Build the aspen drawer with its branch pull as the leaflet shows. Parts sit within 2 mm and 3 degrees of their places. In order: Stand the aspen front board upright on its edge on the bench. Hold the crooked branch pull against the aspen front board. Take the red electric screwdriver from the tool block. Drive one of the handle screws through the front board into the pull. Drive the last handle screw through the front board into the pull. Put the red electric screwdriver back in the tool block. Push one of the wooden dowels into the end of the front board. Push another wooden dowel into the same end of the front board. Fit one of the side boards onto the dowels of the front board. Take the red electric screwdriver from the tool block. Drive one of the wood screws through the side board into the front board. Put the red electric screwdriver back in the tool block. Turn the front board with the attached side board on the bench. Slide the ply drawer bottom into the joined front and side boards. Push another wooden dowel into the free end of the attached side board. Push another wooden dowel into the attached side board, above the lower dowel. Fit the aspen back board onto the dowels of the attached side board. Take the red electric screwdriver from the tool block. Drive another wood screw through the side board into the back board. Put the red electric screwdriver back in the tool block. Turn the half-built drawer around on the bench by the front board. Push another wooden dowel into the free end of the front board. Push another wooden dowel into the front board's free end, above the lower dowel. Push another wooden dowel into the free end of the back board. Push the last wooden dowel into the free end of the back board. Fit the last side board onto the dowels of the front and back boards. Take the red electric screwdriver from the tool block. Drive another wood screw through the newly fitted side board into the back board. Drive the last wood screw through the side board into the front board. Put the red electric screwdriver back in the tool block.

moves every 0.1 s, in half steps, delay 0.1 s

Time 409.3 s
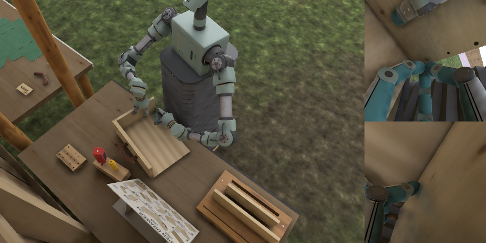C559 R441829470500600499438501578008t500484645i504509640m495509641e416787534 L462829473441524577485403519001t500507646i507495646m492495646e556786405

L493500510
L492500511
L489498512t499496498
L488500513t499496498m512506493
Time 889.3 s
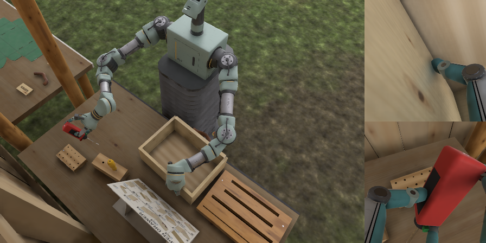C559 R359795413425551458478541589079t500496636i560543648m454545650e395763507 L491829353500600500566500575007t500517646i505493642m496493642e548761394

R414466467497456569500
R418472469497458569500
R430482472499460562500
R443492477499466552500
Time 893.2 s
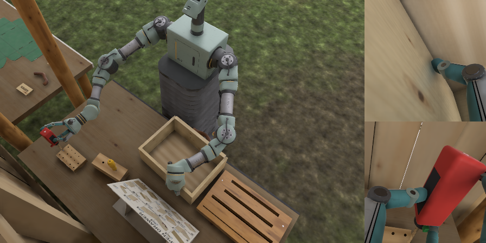C559 R336794404431503428429513569079t500496636i560543648m454545650e396767509 L491829353500600500566500575007t500517646i505493642m496493642e548761394

hold
hold
hold
hold
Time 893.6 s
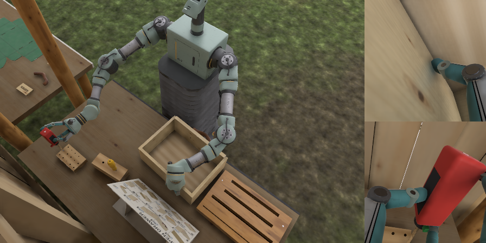C559 R336794404431503428429513569079t500496636i560543648m454545650e396767509 L491829353500600500566500575007t500517646i505493642m496493642e548761394

hold
hold
hold
hold
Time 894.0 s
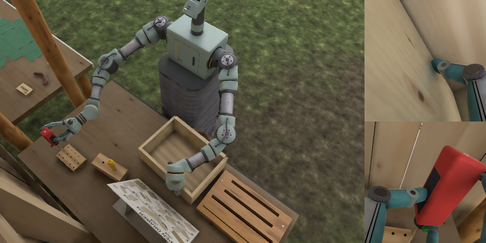C559 R336794404431503428429513569079t500496636i560543648m454545650e396767509 L491829353500600500566500575007t500517646i505493642m496493642e548761394

hold
hold
hold
hold
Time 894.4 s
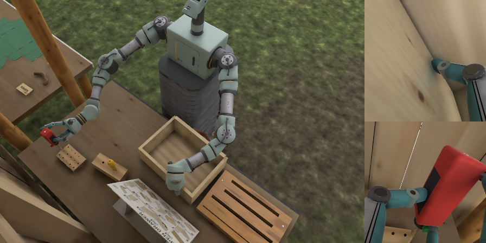C559 R336794404431503428429513569079t500496636i560543648m454545650e396767509 L491829353500600500566500575007t500517646i505493642m496493642e548761394

hold
hold
hold
hold
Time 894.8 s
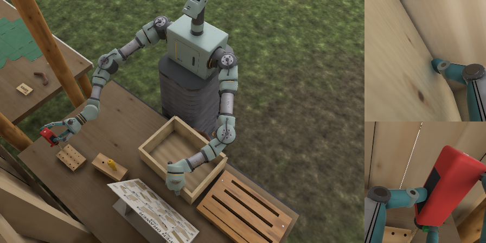C559 R336794404431503428429513569079t500496636i560543648m454545650e396767509 L491829353500600500566500575007t500517646i505493642m496493642e548761394

R501500502
R501494502
R501486502
R502478499
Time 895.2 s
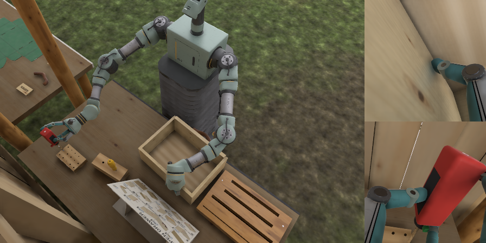C559 R336794404431504428429513569079t500496636i560543648m454545650e396767509 L491829353500600500566500575007t500517646i505493642m496493642e548761394

R500468500 L496524511
R500464500 L498520510
R500468500 L498512507
R500474500 L499506506
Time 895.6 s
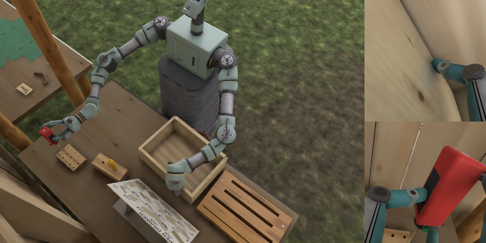C559 R336790404431504428429513569079t500496636i560543648m454545650e394765510 L491829353500600500566500575007t500517646i505493642m496493642e548761394

R503482500 L501502504
L501498504
hold
hold
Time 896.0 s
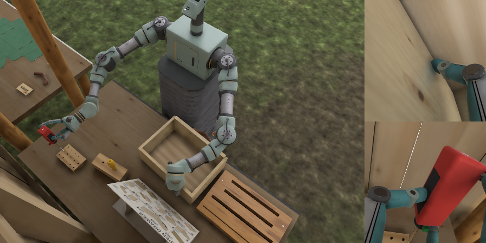C559 R336788403431504428429513569079t500496636i560543648m454545650e393763511 L491829353500600500567500575007t500517646i505493642m496493642e549761394

hold
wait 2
R501494504 L501498502
R502494506
hold
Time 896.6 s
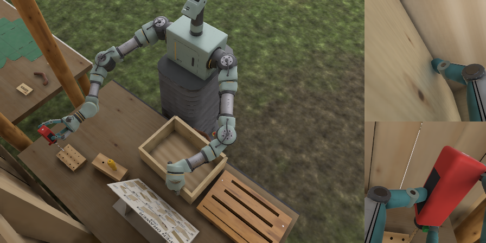C559 R336788404431504428429513569079t500496636i560543648m454545650e393763511 L491829353500600500567500575007t500517646i505493642m496493642e549761394

hold
hold
R503488503 Lt500462472i468522464m532523462
R504480502 Lt500484492i485510489m515510489
R508468506502502499500 L501494502t500501500i500500501m499500500
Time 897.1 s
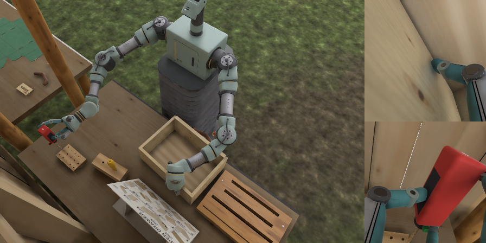C559 R336788404431504428429513569079t500496636i560543648m454545650e393763512 L491829353500600500566500575007t500517646i505493642m496493642e549761394

R516460513501506494500 L501490502t500502500i501499500m499499500
R535462533503514485500 L501478502t500503500i502499500m498499500
R558470558507524474500 L501464502t500503499i503498499m498498499
R582486585512534461500 L503434503t500511500i513494502m486494502
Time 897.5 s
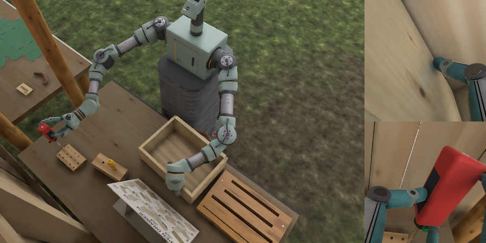C559 R337783405429505430431515571079t500496636i560543648m454545650e391760514 L491829353500600500566500575013t500521647i507492643m493491643e549760394

R603498604516540450500e484492537 L501408504t500521499i522490503m477490503
R615510613518544444500e492502522 L504382505t500526499i529487503m470487503
R622520615520548442500 L504368507t500524500i528487502m472487502
R623530609522550441500 L515372516t500513501
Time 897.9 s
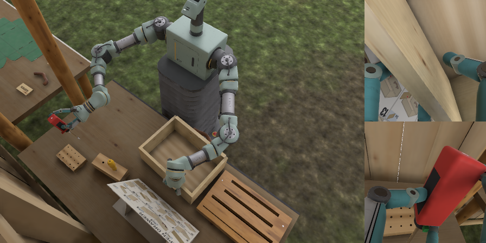C559 R350783419421526445450524583079t500496636i560543648m454545650e388758521 L491818353500600500566500575052t500540646i526483646m474483646e551755392

R622538605523550440500 L531386532500502500500t500505501i511494500m489494500
R618542597524550441500 L557414554
R616546591524550441500e523520458 L580440576500502503500
R616548586524548444500e510472456 L600460594501502502500
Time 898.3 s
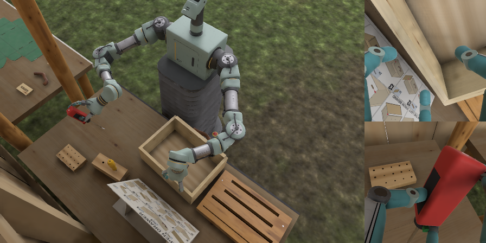C559 R367789435423556469480525595079t500496636i560543648m454545650e389763520 L494800356500600500567501575088t500553647i545474647m455474647e557745391

R617550580524550444500e497422458 L612472605i501500500
R617552580526552443500e493386457 L617476611
R617556583527556442500e497396461 L619480614503500497500
R616558586527558442500 L621486613
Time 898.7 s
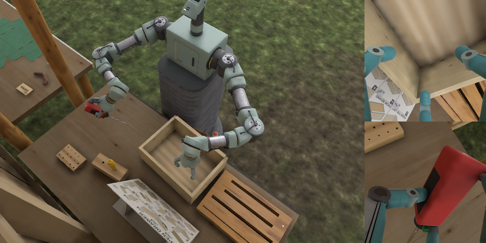C559 R385798448438578494509515598079t500496636i560543648m454545650e390756514 L509795370499600499567502574089t500553647i545474646m455473647e577742393

R621560585528558443500 L622492612
R624558582527558442500 L621500607
R628558581527556442500 L618506603502502499500
R631556579527558442500 L599510587
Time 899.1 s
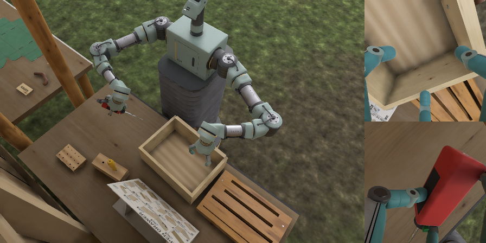C559 R403808460465592519538495592079t500496636i560543648m454545650e390747511 L527793386499600500567501574089t500553647i546474646m455473647e597740400

R634556576526558443500 L577510569499502498500
R633554572526558443500 L548506543
R634552569524556444500
R625546558522552448500e503582536
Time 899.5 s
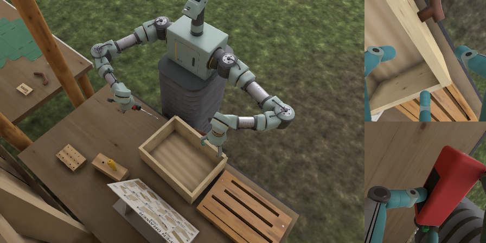C559 R424817472501593537557470576079t500495636i560542648m454545650e390751512 L541795398500600499568501573089t500553647i546474646m455473647e610739409

R613538547520546455500e507580533
R588526526515534467500e511564520 L501498504
R566514508509522480500e513542503
R543506496e511522491
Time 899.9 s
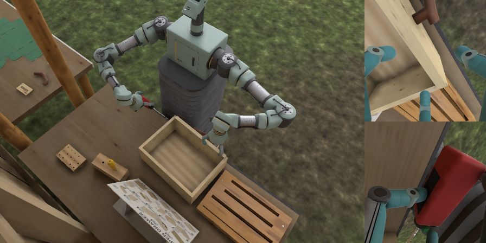C559 R442823480533585542564447556079t500495636i560542648m454545650e390763517 L542796399500600499568501573089t500553647i546474646m455473647e612739410

R526500491501504494500e510510484
R515498493
hold
R503496500 L500496503
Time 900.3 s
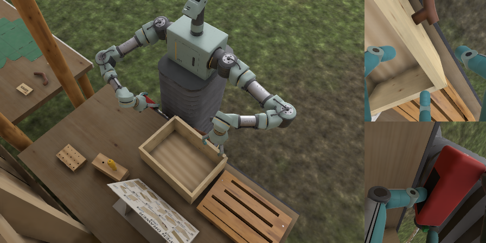C559 R448824479538582542564444553079t500495636i560542648m454545650e392765515 L542796399500600499568500573089t500553647i546474646m455473647e612739410

hold
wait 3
R498498504
hold
hold
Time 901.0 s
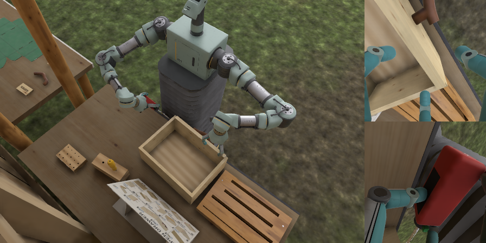C559 R448824479539582542564444553079t500495636i560542648m454545650e392766515 L542796399500600499568501573089t500553647i546474646m455473647e612739410

hold
R498498501
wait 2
R500496503 L496510498t500497500i497502500m503502500
L493528495t500489500i490506500m510506500
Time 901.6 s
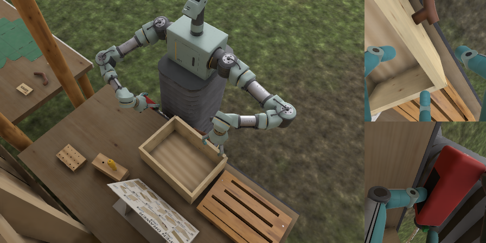C559 R448825479539582542564444553079t500495636i560542648m454545650e392766515 L542796399500600499568500573089t500553647i546474646m455473647e612739410

L491558495503502500500t500489500i489506500
L491586495t500488500i489506500m510506500
L493608498t500488500i490506500m510506500
L496618498t500487500i490506500m510506500
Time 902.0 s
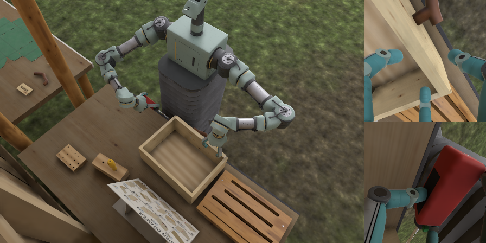C559 R448825479539582542564444553079t500495636i560542648m454545650e392766515 L541802398500600500568500573068t500542647i536479647m464479647e610741409

L500608503t500487500i490506500m511506500
L500592503t500487500i490506500m511506500
L501566504t500487500i490506500m511506500
L500548503t500488500i489506500m511507500
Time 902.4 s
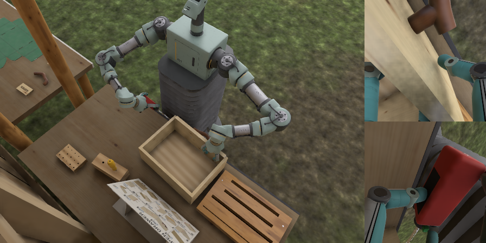C559 R448825479539582542564444553079t500495636i560542648m454545650e392766516 L540819397500600501569499573039t500526647i525486647m476485647e609746408

L500534503t500498499i494503500m505503500
L498526501t500486492i485509491m515509491
L498524501t500469479i469520473m532520472
L500524503t500457464i460526452m541526451
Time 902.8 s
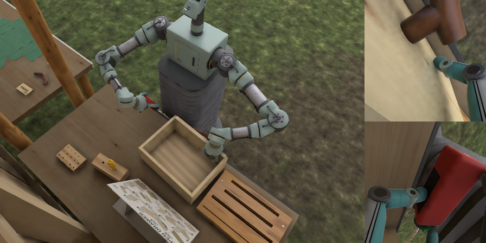C559 R448824479539582542564444553079t500495636i560542648m454545650e392766516 L540826397500600501569500573022t500521647i515490646m485490646e608748407

L500526503t500456463i468525462m532525461
L500528503t500455464i466525458m533525458
hold
hold
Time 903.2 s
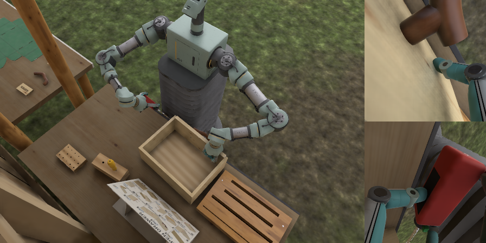C559 R448824479539582541564444553079t500495636i560542648m454545650e392766515 L540826397500600501569500573011t500520646i506491640m496491640e607749407

hold
hold
L501528502
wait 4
R503496497
R505496496
R506494495
R508492494
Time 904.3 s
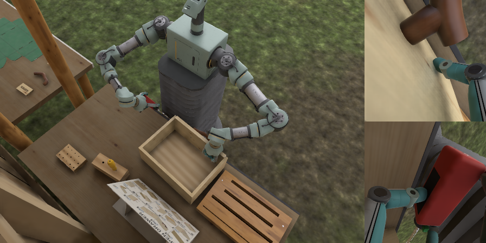C559 R448824479539582541564444553079t500495636i560542648m454545650e392766515 L540826397500600501569500573010t500520646i505491640m496491640e607749407

R509492492
R511492494
R511494494502502499500
hold
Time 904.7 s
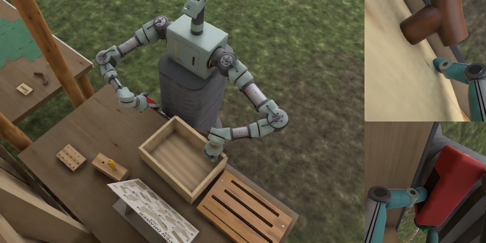C559 R449824478539582541563444553079t500495636i560542648m454545650e393766514 L540826397500600501569500573010t500520646i505491640m496491640e607749407

hold
R503496497
R503496497500500500500
hold
hold
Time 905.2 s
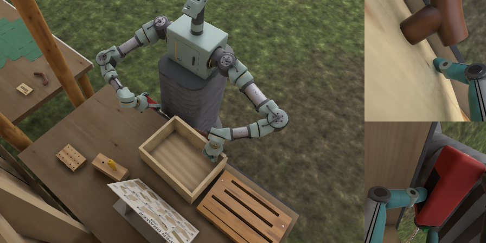C559 R450824478539582541564443552079t500495636i560542648m454545650e393766514 L540826397500600501569500573010t500520646i505491640m496491640e607749407

hold
hold
hold
R501496494
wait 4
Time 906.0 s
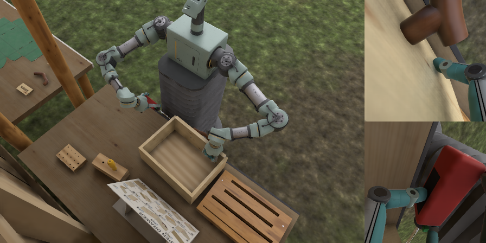C559 R450823478539582541564443552079t500495636i560542648m454545650e393765513 L540826397500600501569500573010t500520646i505491640m496491640e607749407

R502498499
hold
R504498499
R506498498
R507498496
R506498495
R506498495
R505498493
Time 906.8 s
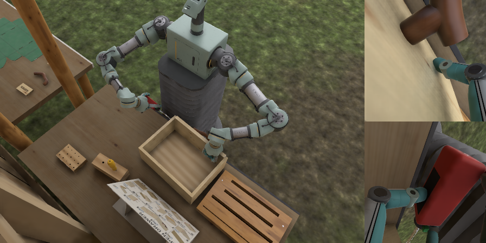C559 R451824477539582541564443552079t500495636i560542648m454545650e393766513 L540826397500600501569500573010t500520646i505491640m496491640e607749407

R506498492
R508498491
R510496490
R511496488
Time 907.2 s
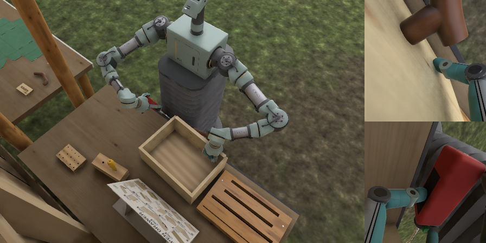C559 R451824477539582541564443552079t500495636i560542648m454545650e394766512 L540826397500600501569500573010t500520646i505491640m496491640e607749407

R511496488
R510498490
R509498492
hold
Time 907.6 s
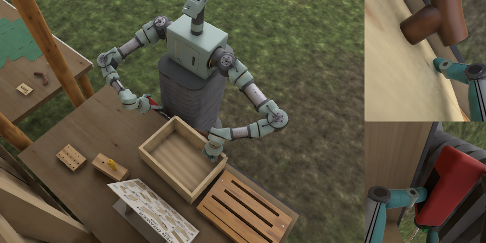C559 R453824475539582541564443552079t500495636i560542648m454545650e395766510 L540826397500600501569500573010t500520646i505491640m496491640e607749407

hold
hold
hold
R502496496
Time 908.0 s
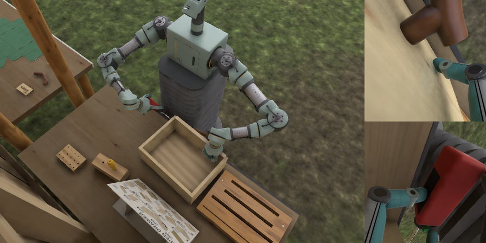C559 R454824475539582541564443552079t500495636i560542648m454545650e395766510 L540826397500600501569500573010t500520646i505491640m496491640e607749407

R506496492
R510496490
R513498487
R514498486
R517496483
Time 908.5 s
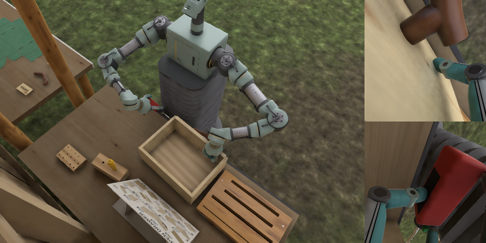C559 R454824474539582541564443552079t500495636i560542648m454545650e396766509 L540826397500600501569500573010t500520646i505491640m496491640e607749407

hold
hold
hold
hold
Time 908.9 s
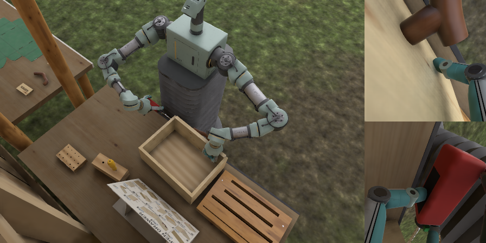C559 R454824473539583541563444553079t500495636i562541648m456546650e396766508 L540826397500600501569500573010t500520646i505491640m496491640e608749408

R517494489
R518494488
hold
hold
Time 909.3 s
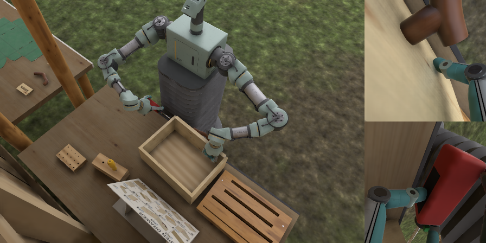C559 R454824473539583541563444553079t500495636i561541648m456546650e396766508 L540826397500600501569500573010t500520646i505491640m496491640e608749408

hold
hold
R520494489
hold
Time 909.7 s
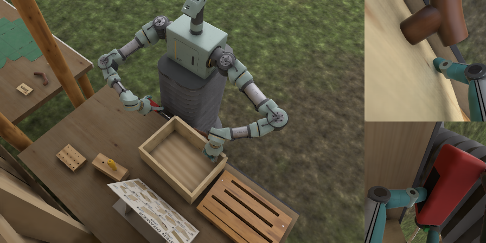C559 R455824473539583541564444553079t500495636i561541648m456546650e396766507 L540826397500600501569500573010t500520646i505491640m496491640e608749408

hold
hold
R517496489
R518496488
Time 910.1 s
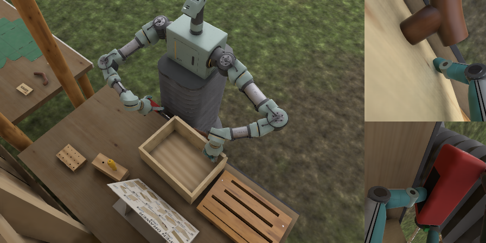C559 R455824473539583541564444553079t500495636i561541648m456546650e396766507 L540826397500600501569500573010t500520646i505491640m496491640e608749408

hold
hold
hold
R518494490
